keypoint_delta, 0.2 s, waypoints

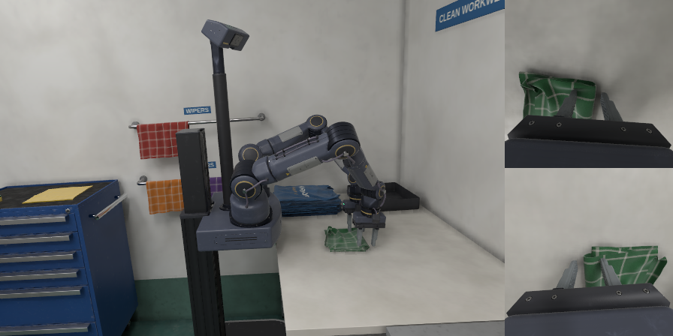R 402 596 1202, -7 99 8, -100 -7 1, 43. L 404 596 1339, -6 99 -9, 100 6 -2, 45. Base. Camera 1420, -1 22 98, 100 7 0

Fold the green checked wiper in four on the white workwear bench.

R499502500 L500502500 B500500500
